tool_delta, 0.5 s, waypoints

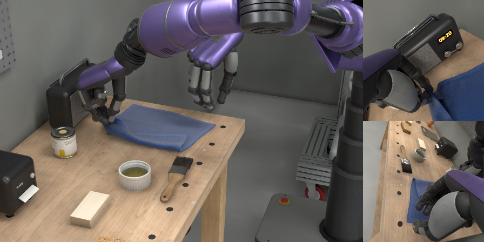R 111 846 1712, 0 100 0, -79 0 -61, 29, tips 26 54 218, 42 110 219, 11 110 220, -17 71 115, -38 68 104. L -233 872 1639, 0 100 0, 94 0 -35, 0, tips 26 -73 217, 42 -96 221, 8 -78 214, -18 -75 98, -39 -73 89. Camera 940, 0 48 88, 100 0 0

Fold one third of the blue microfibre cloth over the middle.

R500500500500500500501t500500500i500500500m500500500l500500500 L521507498500500500501t505457480i493527489m501509494r500500500l501501501
